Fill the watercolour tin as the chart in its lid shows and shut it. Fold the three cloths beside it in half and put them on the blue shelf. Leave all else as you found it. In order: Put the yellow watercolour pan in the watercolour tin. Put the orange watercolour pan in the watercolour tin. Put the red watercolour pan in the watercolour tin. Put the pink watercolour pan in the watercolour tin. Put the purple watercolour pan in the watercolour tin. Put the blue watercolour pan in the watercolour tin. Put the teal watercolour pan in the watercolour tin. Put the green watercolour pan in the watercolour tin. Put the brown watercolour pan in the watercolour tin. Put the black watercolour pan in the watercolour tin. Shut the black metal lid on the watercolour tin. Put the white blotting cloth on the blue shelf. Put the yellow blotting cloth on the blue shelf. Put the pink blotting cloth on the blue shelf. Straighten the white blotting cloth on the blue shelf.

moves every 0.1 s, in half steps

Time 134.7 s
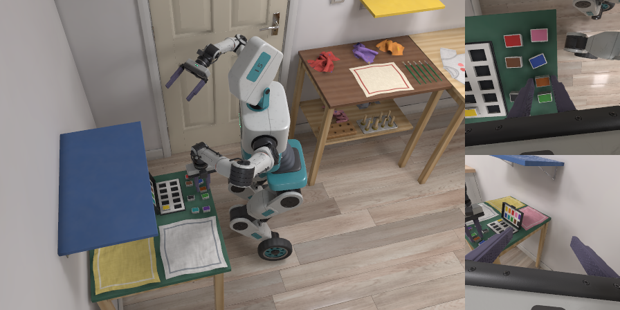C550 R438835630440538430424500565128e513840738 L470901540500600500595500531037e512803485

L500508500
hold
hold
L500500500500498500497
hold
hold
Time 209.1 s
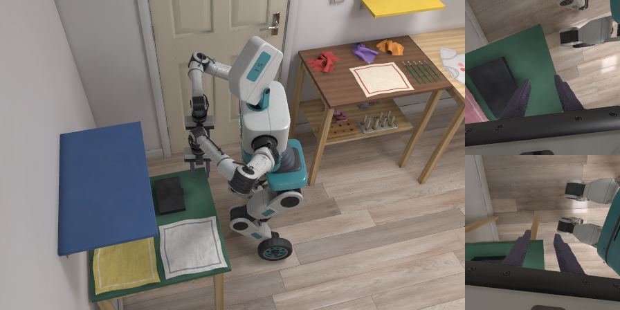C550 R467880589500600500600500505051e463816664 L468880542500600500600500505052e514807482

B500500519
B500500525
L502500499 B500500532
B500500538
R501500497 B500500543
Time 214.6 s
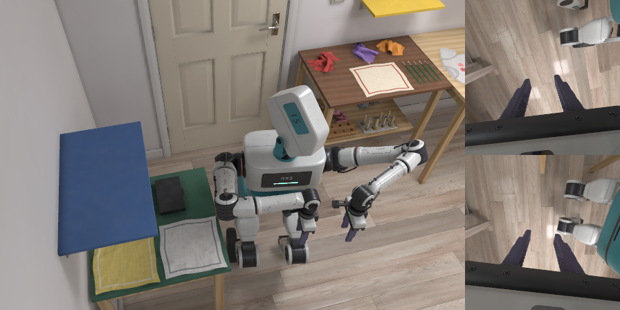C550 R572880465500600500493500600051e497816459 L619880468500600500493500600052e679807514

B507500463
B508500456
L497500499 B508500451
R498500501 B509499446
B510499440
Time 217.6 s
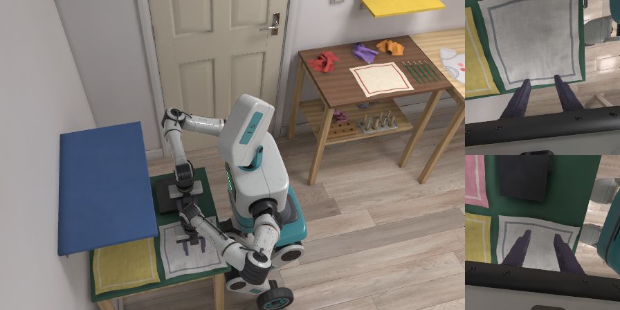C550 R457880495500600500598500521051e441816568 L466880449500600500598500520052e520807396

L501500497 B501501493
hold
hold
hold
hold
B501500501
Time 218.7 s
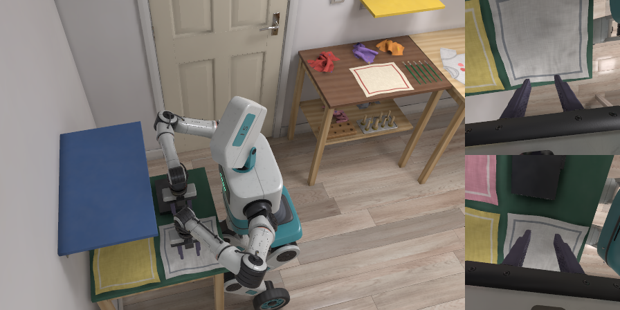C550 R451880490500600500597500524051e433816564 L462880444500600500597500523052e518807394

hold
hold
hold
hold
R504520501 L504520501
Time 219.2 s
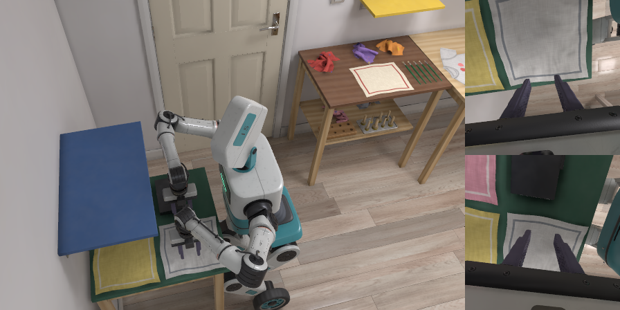C550 R452880491500600500597500524051e434816564 L463880445500600500597500523052e518807394

R509544501 L507544502
R511568503 L511568501
R514580504 L513580500
R514572504 L511570501
R509554503 L507552502
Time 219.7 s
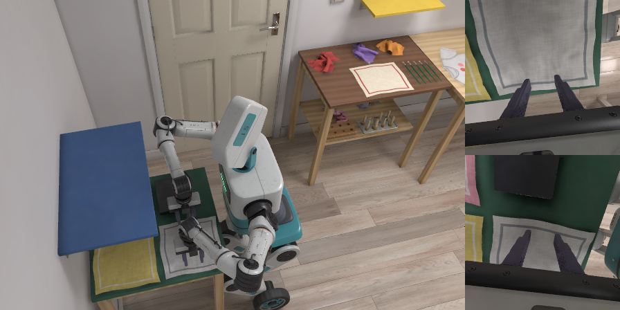C550 R455897492500600500597500524051e431824563 L465897445500600500597500523052e515811392

R504536501 L504536501500500500500
R502524499 L502524499
R500516500 L500516500
R498510501 L500510500
R500506500 L500506500
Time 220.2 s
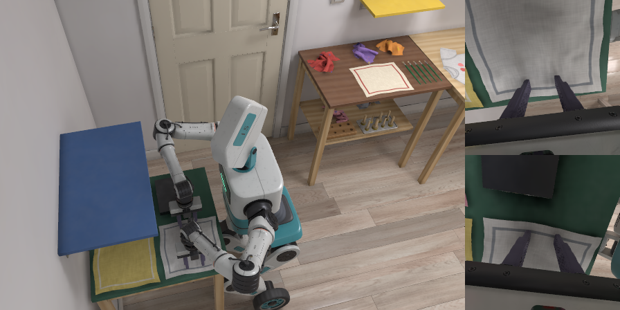C550 R456904492500600500597500524051e430827562 L466904445500600500597500524052e513813392

L500504500500500500497
L500504500500500500509
hold
hold
hold
hold
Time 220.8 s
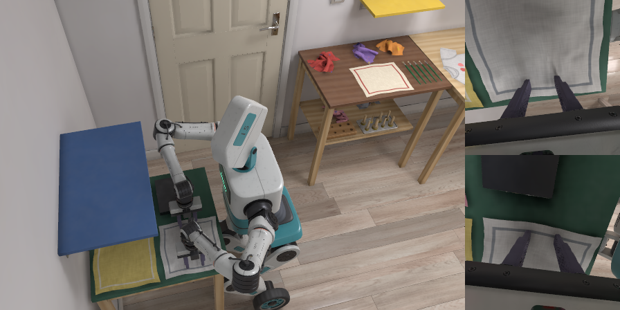C550 R456904492500600500597500524051e430827562 L466904445500600500597500523051e513813392

hold
hold
R500504500500500500494 L500504500502500499494
hold
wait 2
L500504500
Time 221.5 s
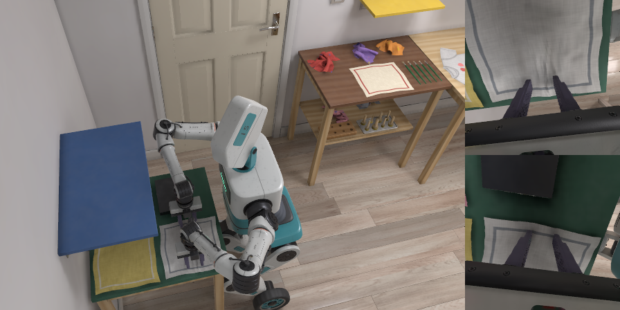C550 R456904492500600500597500524045e430827562 L466904445500600500597500523046e514813392

hold
R498504501500500500494 L500504500500500500494
hold
hold
hold
R498504501500500500494 L500504500500500500494
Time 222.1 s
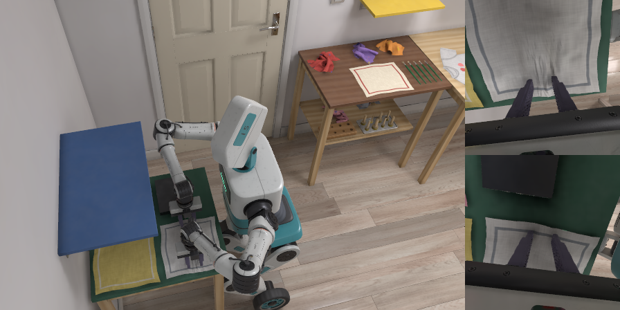C550 R456904492500600500597500524040e430827562 L466904445500600500597500523040e513813392

hold
hold
hold
R498504501500500500494 L500504500500500500494
hold
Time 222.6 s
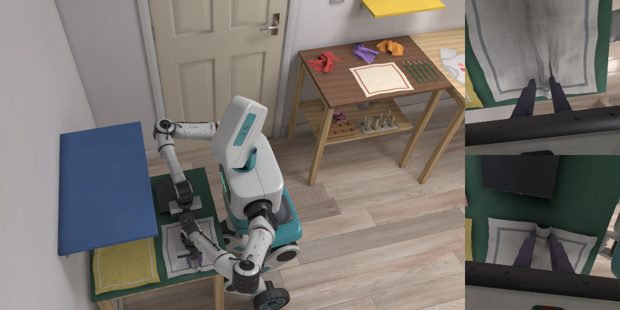C550 R456904492500600500597500524029e430827562 L466904445500600500597500523029e513813392

hold
hold
R500504500500500500494 L499504498502500499494
hold
hold
hold
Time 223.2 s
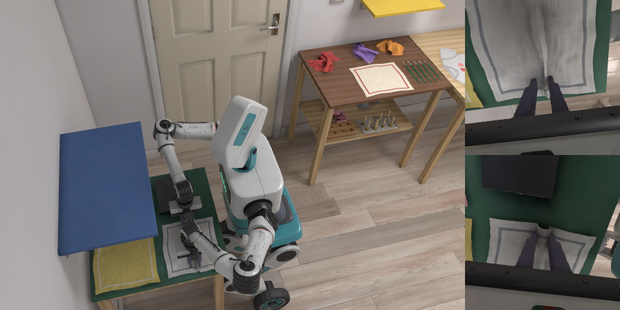C550 R456904492500600500597500524023e430827562 L466904445500600500597500523023e514813392

R498504501502500499494 L500504500499500498494
hold
hold
hold
L500504500500500500500
Le501508496
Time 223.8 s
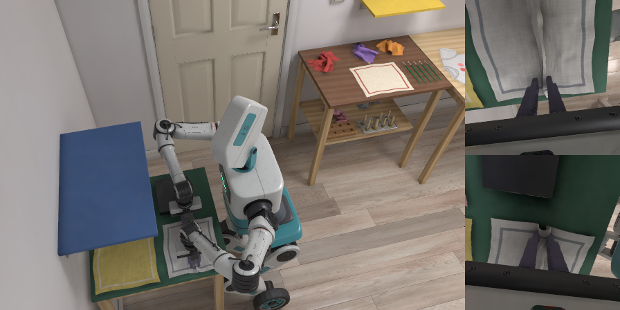C550 R456904492500600500597500524018e430827562 L466904445500600500597500523018e513813392

hold
hold
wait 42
R500504500500500500494 L500504500500500500494
hold
hold
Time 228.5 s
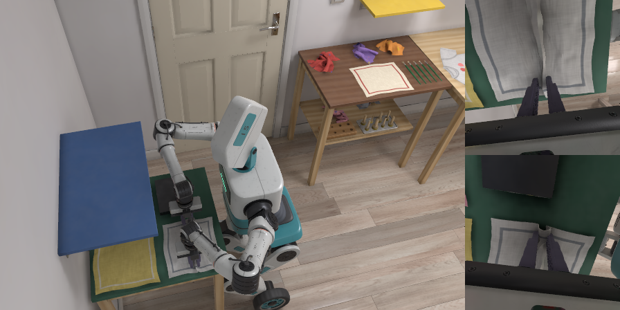C550 R456904492500600500597500524012e430827562 L466904445500600500597500523013e513814392

hold
R498504501500500500497
hold
R500504500500500500497 L499504498500500500496
hold
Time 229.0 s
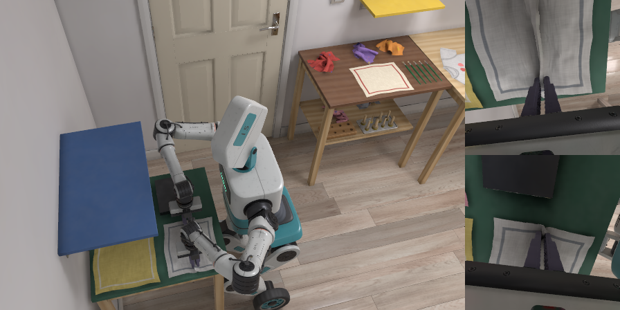C550 R455904492500600500597501524007e430827562 L466904445500600500597500523008e513814392

L497504499500500500497
hold
R500504500499500498497 L495504497500500500497
R500504500499500498504
R499506503502500499504
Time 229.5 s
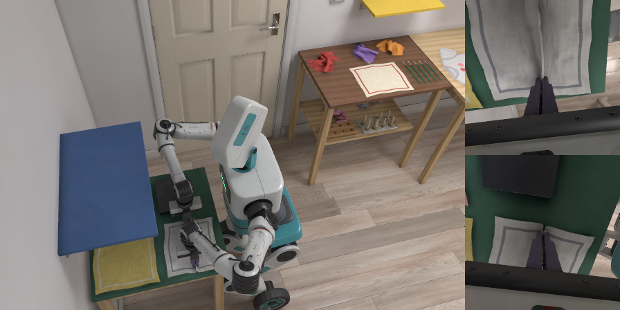C550 R456904491500600499597500524003e430827562 L466904445501600500597499523002e513814392

L497504497501500502504
hold
R498504501500500500504
hold
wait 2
R499494503 L497494499
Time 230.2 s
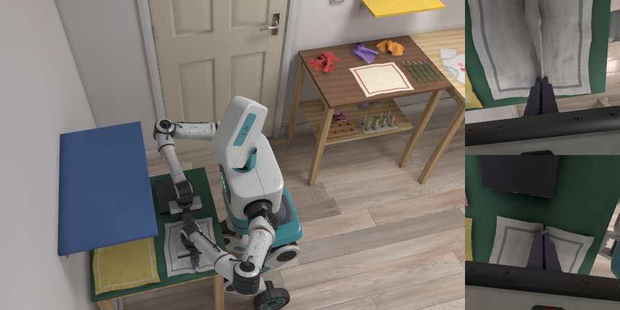C550 R456904491500600499597500524002e430827562 L466904445500600500597500523002e514814391

R499482503 L497482499
R500468500 L500466500
R500456500 L502456499
R500452500 L502454499
R500454500 L500454500
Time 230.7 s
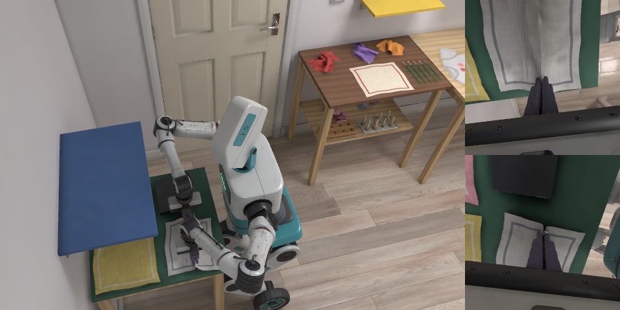C550 R455895492500600499597500524002e431823563 L466895445500600500597500523002e517811392

R500454500 L502454499
R500454500 L502454499
R500454500 L502454499
R501454502 L503454501
R500454500e511472501 L503454501
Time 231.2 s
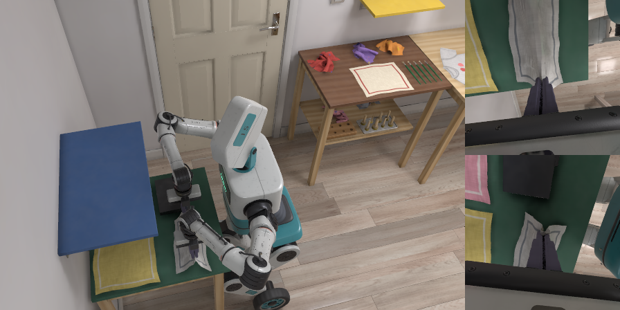C550 R456882492500600500597500524002e433817564 L467882445500600500597500523002e521808393

R500454500 L500454500e504490505
R500454500 L500454500e502492506
R500456500 L502456499
R500464500 L502464499
R500474500 L502474499
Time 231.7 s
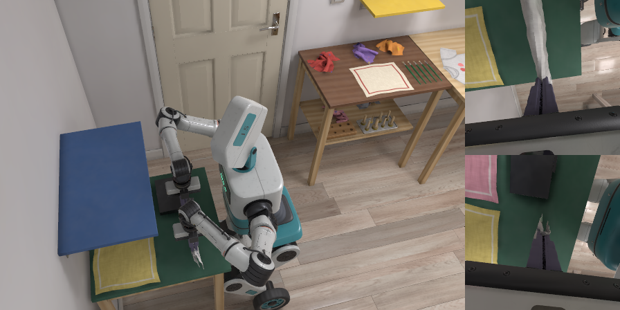C550 R456869492500600499597500524002e436811564 L467869445500600500597500523002e523805394

R500488500 L500488500
R500496500
hold
L500500500
hold
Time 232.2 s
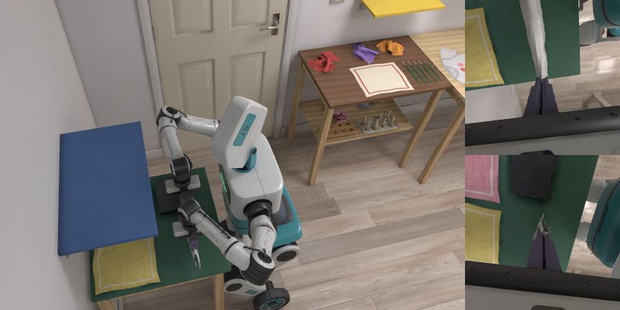C550 R456868492500600500597500524002e437811564 L467868445500600500597500523002e523804395

hold
hold
hold
hold
hold
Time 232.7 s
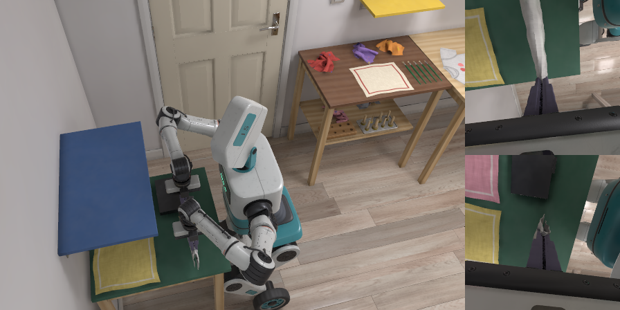C550 R456868492500600500597500524002e436811564 L467868445500600500597500523002e523804395

hold
hold
hold
hold
hold
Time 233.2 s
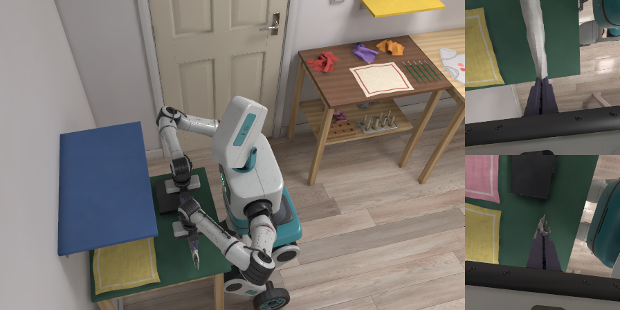C550 R456868492500600500597500524002e436811564 L467868445500600500597500523002e523804395

hold
hold
hold
hold
hold
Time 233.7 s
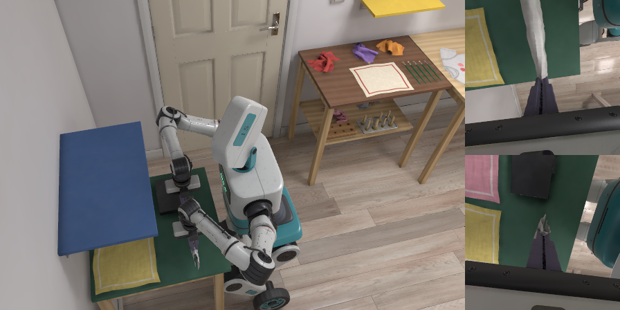C550 R456868492500600500597500524002e436811564 L467868445500600500597500523002e523804395

hold
R500494500e500492500 L500494500e498494501
R500484500e500482500 L500484500e498484501
R501474502e500472500 L500474500e498472501
R501466502e500464500 L500464500e498464501
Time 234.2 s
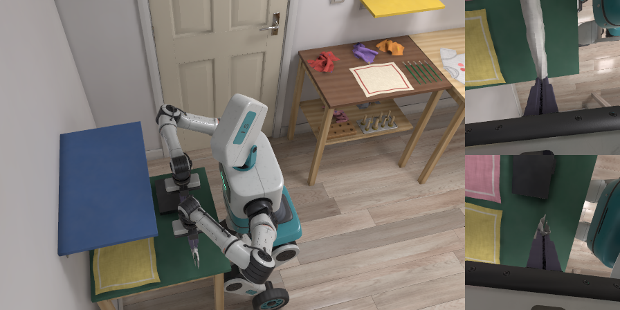C550 R456864492500600500597500524002e437807564 L467864445500600500597500523002e523801395

R500456500e501458497 L500456500e501458502
R500446500e503454497 L502448499e501456504
R500452500e501456497 L502452499e501458502
R500460500e499460498 L500458500e498458501
R500462500e499460498 L499462498e498458501
